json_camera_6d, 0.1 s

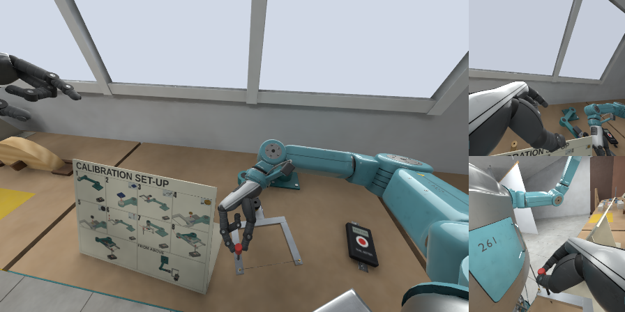R 10 189 334, 9 96 -25, -99 6 -11, 1, tips 16 37 124, 16 60 125, 7 45 63. L -306 -88 256, 80 53 26, -17 64 -75, 43, tips 15 -7 124, 15 -87 126, 6 -43 74. Base. Head -20 40. Camera 549, 0 -76 -64
{"right": {"position": [0.010, 0.189, 0.334], "rotation": [0.087, -0.258, -0.962, -0.992, 0.062, -0.107], "gripper": 0.001, "thumb": [0.016, 0.037, 0.124], "index": [0.016, 0.060, 0.125], "middle": [0.007, 0.045, 0.063]}, "left": {"position": [-0.306, -0.088, 0.256], "rotation": [0.568, -0.559, -0.604, -0.174, 0.636, -0.752], "gripper": 0.043, "thumb": [0.015, -0.007, 0.124], "index": [0.015, -0.087, 0.126], "middle": [0.006, -0.043, 0.074]}, "base": [0.000, 0.000, 0.000], "head": [-0.349, 0.700]}

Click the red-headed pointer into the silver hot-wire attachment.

{"right": {"position": [0.011, 0.208, 0.350], "rotation": [0.087, -0.256, -0.963, -0.992, 0.063, -0.106], "gripper": 0.000, "thumb": [0.021, 0.069, 0.107], "index": [0.023, 0.028, 0.107], "middle": [0.007, 0.045, 0.063]}, "left": {"position": [-0.306, -0.088, 0.256], "rotation": [0.568, -0.559, -0.604, -0.174, 0.636, -0.752], "gripper": 0.043, "thumb": [0.015, -0.007, 0.124], "index": [0.015, -0.087, 0.126], "middle": [0.006, -0.043, 0.073]}, "base": [0.000, 0.000, 0.000], "head": [-0.348, 0.700]}
